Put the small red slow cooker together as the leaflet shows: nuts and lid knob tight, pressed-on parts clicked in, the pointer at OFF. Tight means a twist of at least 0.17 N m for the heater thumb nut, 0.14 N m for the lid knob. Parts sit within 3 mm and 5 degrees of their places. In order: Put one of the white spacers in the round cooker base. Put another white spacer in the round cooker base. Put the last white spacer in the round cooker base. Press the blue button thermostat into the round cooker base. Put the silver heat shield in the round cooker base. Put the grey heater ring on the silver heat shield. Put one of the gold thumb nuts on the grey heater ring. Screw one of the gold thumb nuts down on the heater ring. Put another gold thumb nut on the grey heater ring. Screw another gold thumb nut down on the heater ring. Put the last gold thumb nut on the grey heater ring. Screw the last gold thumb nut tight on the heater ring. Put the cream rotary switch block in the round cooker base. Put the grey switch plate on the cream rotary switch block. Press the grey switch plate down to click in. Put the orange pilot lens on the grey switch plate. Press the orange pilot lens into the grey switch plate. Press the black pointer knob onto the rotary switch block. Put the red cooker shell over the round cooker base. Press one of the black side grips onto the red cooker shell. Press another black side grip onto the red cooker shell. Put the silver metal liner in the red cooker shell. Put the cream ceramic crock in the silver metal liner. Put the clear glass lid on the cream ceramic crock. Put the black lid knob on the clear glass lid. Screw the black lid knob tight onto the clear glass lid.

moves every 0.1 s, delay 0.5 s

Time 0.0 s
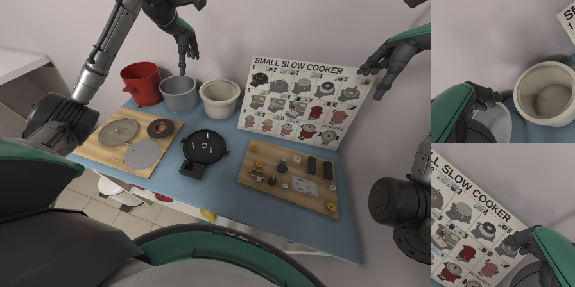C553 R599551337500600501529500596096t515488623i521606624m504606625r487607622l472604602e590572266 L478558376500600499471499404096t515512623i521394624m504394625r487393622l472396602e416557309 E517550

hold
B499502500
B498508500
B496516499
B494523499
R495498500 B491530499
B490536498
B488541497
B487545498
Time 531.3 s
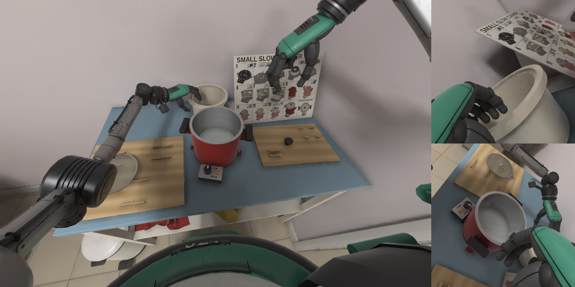C552 R551549341520598499402520505040t515519625i524574626m506574626r490540566l478539559e610539289 L476608390540586531432550446056t515489625i521417625m504417625r488416622l473414610e433574282 E491548

Lt500498500i500503500m500503500r500503500l499502501
Lt500496500i500505500m500505500r500505500
Lt500496500i500505500m500505500
Lt500496500i500505500m500505500r500505500
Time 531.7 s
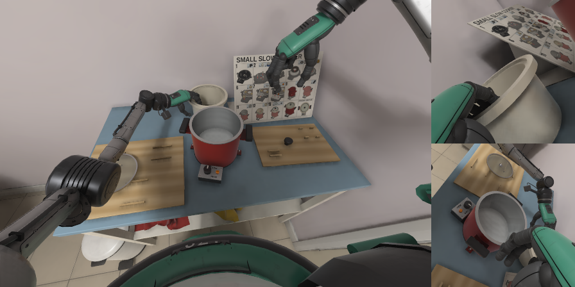C552 R551549341520598499402520505040t515519625i524574626m506574626r490540566l478539559e610539289 L476612390539586532432550447057t515489625i521417625m504417625r488416622l473412608e434574283 E491548

Lt500496500i500505500m500505500r500505500l499502500
Lt500496500i500505500m500505500r500506500
Lt500496500i500504500m500505500r500506499
Lt500496500i500504500m500505500r500506499
Lt500496500i500504500m500505500r500505500l499502501
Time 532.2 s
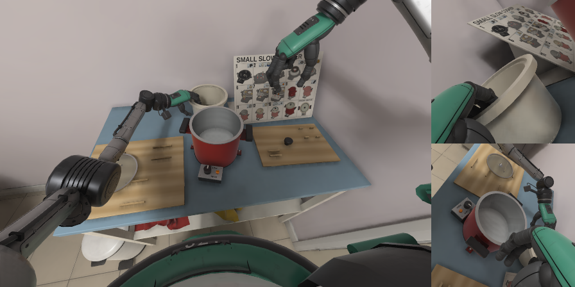C552 R551549341520598499402520505040t515519625i524574626m506574626r490540566l478539559e610539289 L476612390539586532432550447047t515485625i521423625m504423625r488421622l473411609e434574283 E491548

Lt500496500i500504500m500505500r500504500
Lt500495500i500504500m500505500r500504500
Lt500495500i500504500m500505500r500505500
Lt500495500i500504500m500505500r499500500
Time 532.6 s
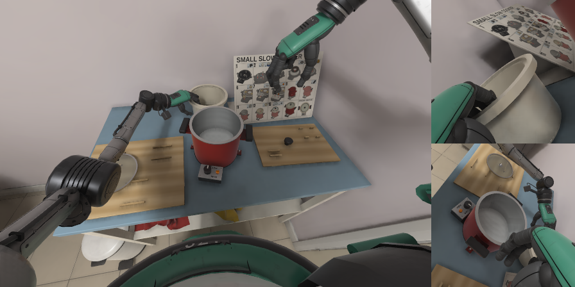C552 R551549341520598499402520505040t515519625i524574626m506574626r490540566l478539559e610539289 L476612390539586531432550447036t515480625i521429625m504429625r488429621l474411608e434574283 E491548

Lt500495500i500504500m500505500r500499500
Lt500495500i500504500m500505500
Lt500495500i500499500m500505500
Lt500495500i500499500m500500499
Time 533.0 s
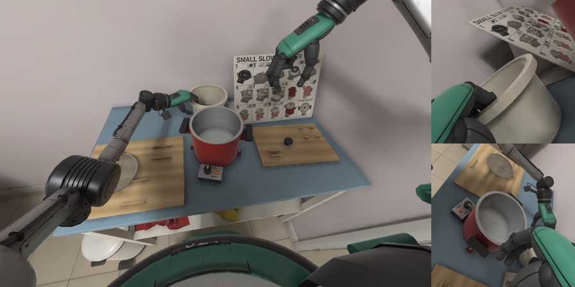C552 R551549341520598499402520505040t515519625i524574626m506574626r490540566l478539559e610539289 L476612390539586531432550447025t515475625i521434625m504436625r488433622l473411608e434574283 E491548

Lt500495500
Lt499495500m500499500
Lt499495500
Lt500495500
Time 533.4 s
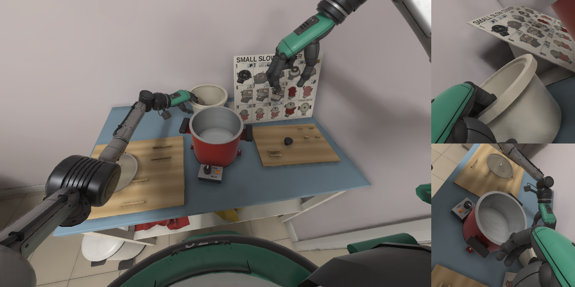C552 R551549341520598499402520505040t515519625i524574626m506574626r490540566l478539559e610539289 L476612390539586531432550447015t515469625i521437625m504441626r488432622l474411609e434574283 E491548

Lt500495500
Lt501492497i500505499m500503499r500502500l499503501
Lt503474487i499515495m500509496r500504499l499504501
Lt506459474i499523490m501513493r500507498l499506501
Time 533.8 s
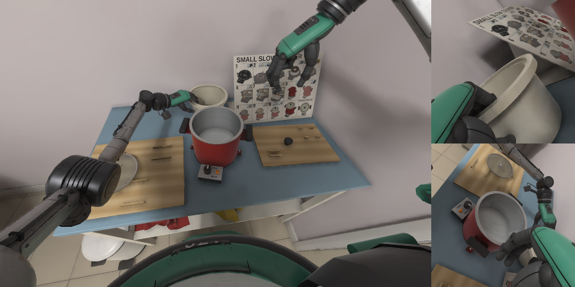C552 R551549341520598499402520505040t515519625i524574626m506574626r490540566l478539559e610539289 L476612390539586531432550447010t515463625i521436625m504439626r488432622l474411608e434574283 E491548

Lt508456470i499522490m501514493r500508498l499507502
Lt508458471i499520492
Lm500514493l499507502
Lr501508498l499506501
Lt508459472
